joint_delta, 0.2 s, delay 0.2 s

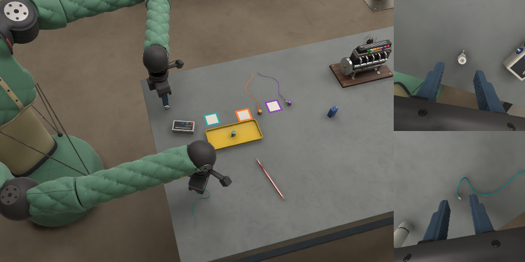R joints 85 -2 -81 53 80 -94 36, 941 200 52, 0 0 -100, 31 -95 0, 30. L joints 62 72 -58 125 85 -99 107, 611 399 68, 0 1 -100, 84 -54 0, 45. Torso joints 584. Camera 1230 -154 1108, -34 41 -84, 80 60 -3

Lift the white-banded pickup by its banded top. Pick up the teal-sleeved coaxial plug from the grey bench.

R500501500502500500501500 L495502498501496506497500
